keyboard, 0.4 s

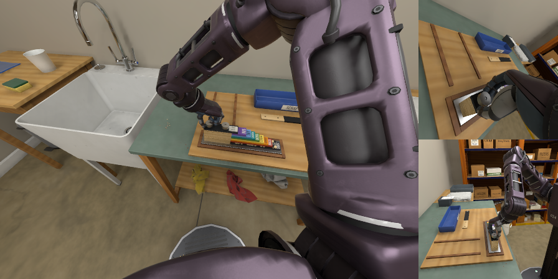R 1 346 344, 0 100 0, 92 0 39, 29, tips 13 19 105, 20 60 105, 6 60 105, -8 34 55, -18 33 50. Base. Camera 1304, 0 78 62, 100 0 0

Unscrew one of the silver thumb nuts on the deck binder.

> d1 w3 z3 thumb 0 -3 0 index 0 2 0
